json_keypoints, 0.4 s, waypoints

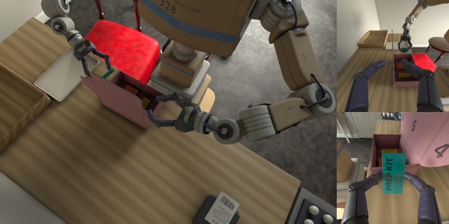R 337 -223 89, 21 84 -49, 98 -21 5, 45, tips 0 -30 146, 0 31 146. L 438 79 290, -2 -92 -38, -100 2 0, 35, tips 0 26 146, 0 -25 146. Base. Camera 698 216 945, -37 -13 -92, -48 88 6
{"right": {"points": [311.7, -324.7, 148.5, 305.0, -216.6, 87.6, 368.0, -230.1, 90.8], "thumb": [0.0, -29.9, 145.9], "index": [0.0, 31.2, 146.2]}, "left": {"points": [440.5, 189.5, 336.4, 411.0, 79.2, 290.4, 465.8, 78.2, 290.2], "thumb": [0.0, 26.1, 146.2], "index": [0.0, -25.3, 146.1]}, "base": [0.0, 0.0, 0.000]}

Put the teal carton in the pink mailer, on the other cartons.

{"right": {"points": [330.5, -289.8, 216.8, 314.9, -217.0, 119.5, 364.4, -218.1, 123.4], "thumb": [0.0, -21.0, 143.9], "index": [0.0, 17.6, 143.4]}, "left": {"points": [440.3, 189.5, 336.4, 410.7, 79.3, 290.3, 465.7, 78.2, 290.4], "thumb": [0.0, 26.0, 146.2], "index": [0.0, -25.9, 146.4]}, "base": [0.1, 0.3, 0.000]}
